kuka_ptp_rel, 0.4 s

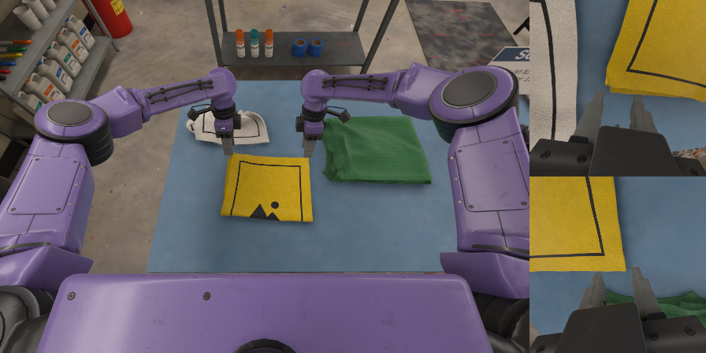R joints 99 15 45 67 -28 -81 -32, 536 -138 903, -27 0 -96, 96 1 -27, 37. L joints 86 18 70 62 -44 -96 -20, 545 116 903, -27 0 -96, -96 -1 27, 37. Torso joints 839. Base. Head 0 63. Camera 114 0 1535, 45 0 -89, 0 -100 0

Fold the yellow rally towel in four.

R: PTP_REL {A1 6.93, A2 3.79, A3 -1.79, A4 9.66, A5 -7.27, A6 8.28, A7 1.96}
R: GRIP(45.5)
L: PTP_REL {A1 3.87, A2 5.93, A3 0.31, A4 10.72, A5 -8.00, A6 5.03, A7 3.65}
L: GRIP(45.1)
